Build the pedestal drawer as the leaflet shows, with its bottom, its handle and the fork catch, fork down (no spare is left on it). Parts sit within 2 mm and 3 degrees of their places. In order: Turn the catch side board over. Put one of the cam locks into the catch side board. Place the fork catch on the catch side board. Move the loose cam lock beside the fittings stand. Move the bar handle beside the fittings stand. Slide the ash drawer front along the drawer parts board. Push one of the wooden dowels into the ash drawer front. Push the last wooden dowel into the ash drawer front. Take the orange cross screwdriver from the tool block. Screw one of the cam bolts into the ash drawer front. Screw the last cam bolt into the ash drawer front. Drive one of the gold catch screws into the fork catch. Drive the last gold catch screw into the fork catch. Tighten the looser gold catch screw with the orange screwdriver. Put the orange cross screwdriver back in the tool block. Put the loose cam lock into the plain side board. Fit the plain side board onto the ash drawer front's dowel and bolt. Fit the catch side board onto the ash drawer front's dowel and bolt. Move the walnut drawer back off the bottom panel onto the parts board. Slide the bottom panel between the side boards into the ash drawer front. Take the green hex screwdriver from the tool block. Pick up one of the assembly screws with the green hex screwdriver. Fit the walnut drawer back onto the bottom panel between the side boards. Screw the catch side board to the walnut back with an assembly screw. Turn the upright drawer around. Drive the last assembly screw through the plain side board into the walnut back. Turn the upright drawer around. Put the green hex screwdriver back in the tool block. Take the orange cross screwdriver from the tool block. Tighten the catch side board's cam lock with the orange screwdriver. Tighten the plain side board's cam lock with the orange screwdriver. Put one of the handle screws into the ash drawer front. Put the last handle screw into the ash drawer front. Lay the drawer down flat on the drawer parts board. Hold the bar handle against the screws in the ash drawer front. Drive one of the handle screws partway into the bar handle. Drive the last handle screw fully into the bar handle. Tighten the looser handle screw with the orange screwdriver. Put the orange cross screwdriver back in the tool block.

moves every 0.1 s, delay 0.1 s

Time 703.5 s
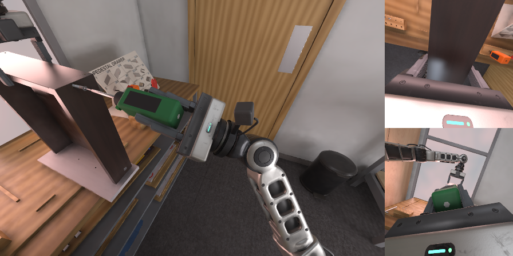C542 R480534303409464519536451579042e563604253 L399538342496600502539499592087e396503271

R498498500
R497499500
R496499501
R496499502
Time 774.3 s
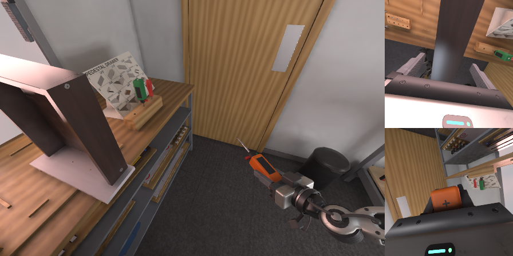C542 R563611321466539586407500463042e629540252 L395519339497600502533500594110e402496273

L500501500501479500500
L500500500501474500500
L500500499501469500500
L500500500501467500500e501497498
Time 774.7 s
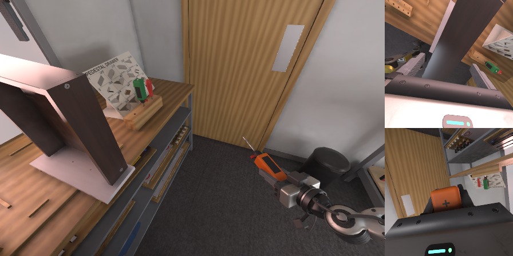C542 R566611321469539587406500466042e629539250 L395520339496600501503499600110e403496273

L500500500502467499500
L500499500502467499500
L499500500501467499500
L500500500501467500500
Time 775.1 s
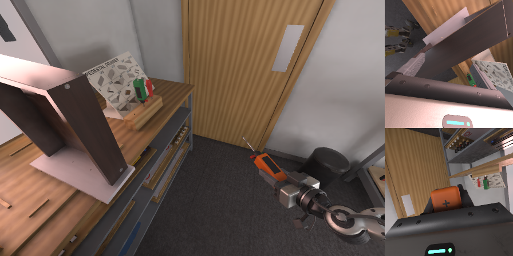C542 R566611321469539586406500466042e629539251 L395520339496600502454497589110e402495273

L500501500501467500500
L500500499501467499500
L500500499502467499500
L500500500502467500500
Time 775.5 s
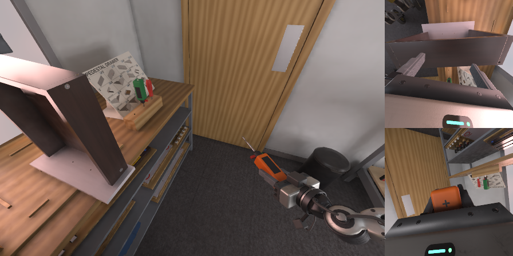C542 R566611321469539586406500466042e629539251 L395520339496600501417496555110e403495273

L500500500501467500500
L500500500501467499500e503496500
L500500500501467499500
R500499500 L500499500501467500500
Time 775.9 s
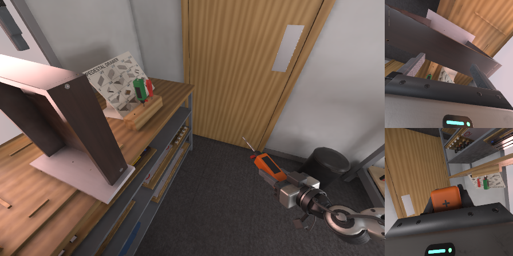C542 R566611321469539586406500466042e629539251 L395520339496600501400496508110e403494272

L500499500501467500500
L500500500502467499500
L500500499502467499500
L499500499501467500500
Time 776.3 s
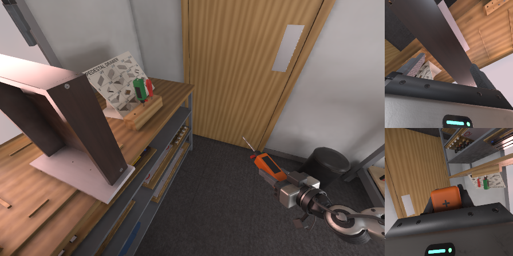C542 R566611321469539586406500466042e629539250 L395520339496600502409497459110e403493272

L500500500501467500500
L500500500501467499500
L499500500501467499500
L500500500501471500500
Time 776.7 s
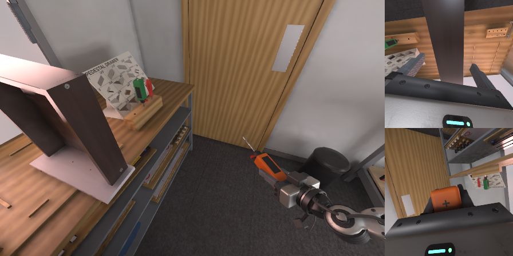C542 R566611321469539586406500466042e629539251 L395520339496600501440499420110e403493272

L500500500501477500500
L500500499501483500500
L500500499501487500500
hold
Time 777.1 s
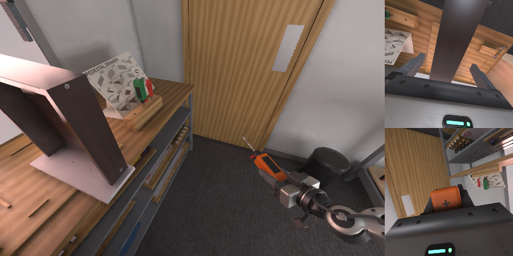C542 R566611321469539586406500466042e629539251 L395520339496600501473500404110e403493272

L500500500
L500500500500500499500
hold
hold
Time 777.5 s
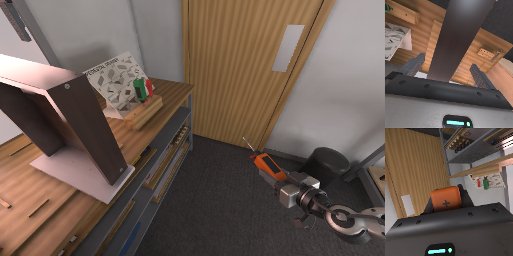C542 R566611321469539586406500466042e629539251 L395520339496600502479501402110e403493272

hold
hold
hold
R499500501
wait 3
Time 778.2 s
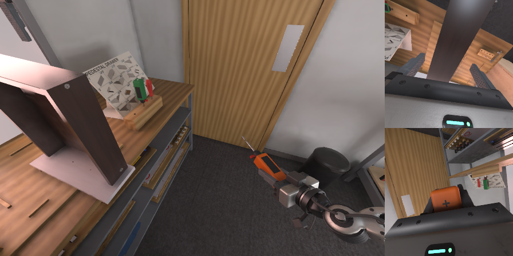C542 R566611321469539586406500466042e629539251 L395520339497600502479501402110e403493272

B501500500
B508500500
B522500501
B538500501
B549500501
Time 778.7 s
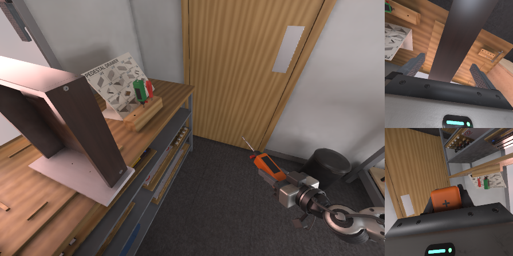C541 R566611322469539587406501466042e629539255 L395519339497600502479502402110e403493275

B555500501
R500499500 B554500501
B549500501
B539500501
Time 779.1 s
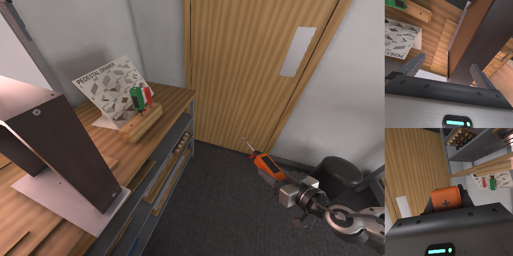C542 R566611321469539586406500466042e629539253 L395520339497600502479501402110e403493274

B526500500
B510500501
L500498497 B500500506
B498500516
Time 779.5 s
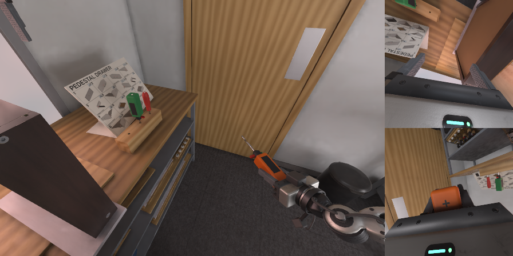C542 R566611321469539586406500466042e629539250 L395520339497600501479501402110e404493271

B499500529
L498501501 B500500541
R498499501 B500500550
B501500558
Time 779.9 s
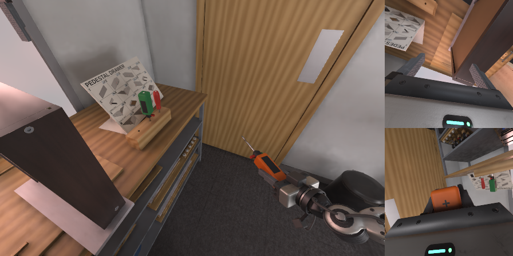C542 R566611321468539586406500466042e628539254 L395520339497600502479501402110e402493269

L499500499 B501500566
B500500572
B500500575
B500500576
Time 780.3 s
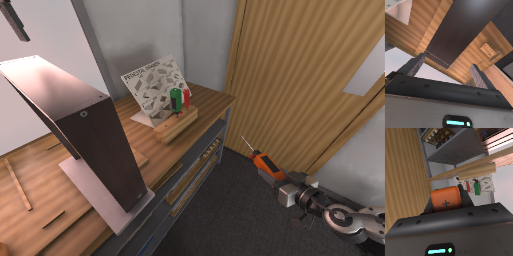C542 R565611322468539586406500466042e628539255 L395520339497600502479501402110e401493268

B500500575
B500500573
B500500569
B500500563
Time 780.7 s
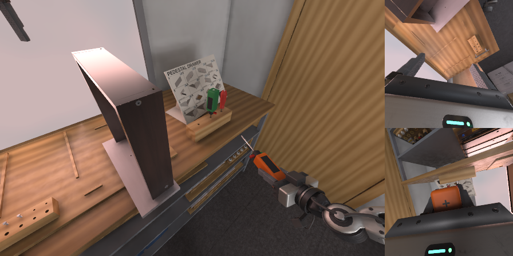C542 R565611322469539586406500466042e628539254 L395520339497600502479501402110e402493269

B500500555
L501500500 B500500545
B500500535
B500500524
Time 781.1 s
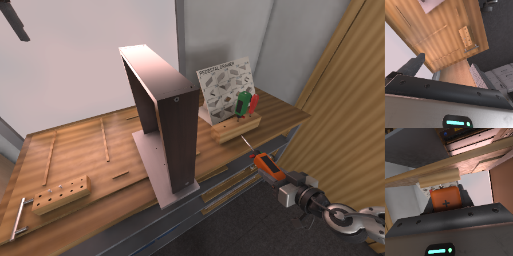C542 R565611322469539586406500466042e629539251 L395520339497600502479501402110e403493271

R501499499 L501500500 B500500512
L502500501
hold
hold
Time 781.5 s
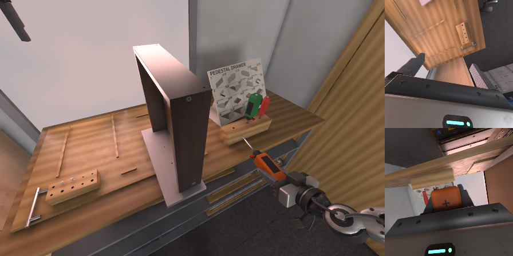C542 R566611321469539586406501466042e629539251 L395520339497600502479501402110e403493272

hold
L499500499500500500460
L500500498502502498460
L499500495503504496460
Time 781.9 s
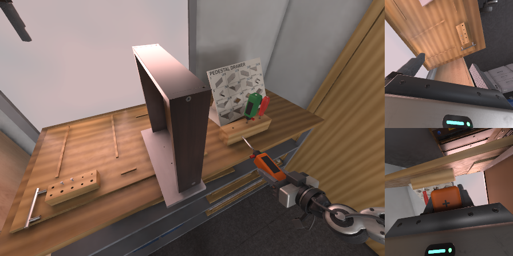C542 R565611321469539586406500466042e629539251 L395520339497600502478501402089e402493271

L498500490506506493460
L498500488508508490460
L498499486509510488487
L498498485510510488500
